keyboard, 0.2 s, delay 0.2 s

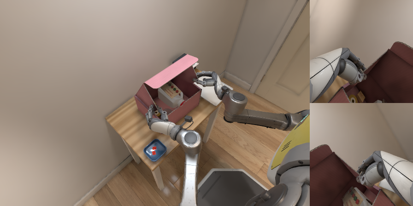R 148 663 622, -89 23 39, 38 -9 92, 3, tips 17 41 134, 26 61 136, 7 59 135, -11 46 60. L -62 663 451, -19 23 95, 98 10 17, 4, tips 17 -39 134, 25 -61 136, 6 -58 136, -11 -56 131. Base. Camera 860, -7 81 59, 100 9 0

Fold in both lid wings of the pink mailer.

R> x3 middle 1 2 1 L> z12 thumb -1 6 0 index 0 -9 -1 middle 0 -8 0 ring 0 -9 0
